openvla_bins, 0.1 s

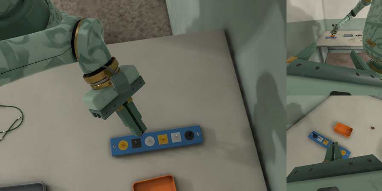R -11 67 590, 46 79 40, -66 61 -44, 4. L -191 -648 671, 20 95 -24, -95 25 21, 110. Camera 658, -2 -32 -95

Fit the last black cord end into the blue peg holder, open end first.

125 132 131 135 142 132 0 128 128 128 128 128 128 255
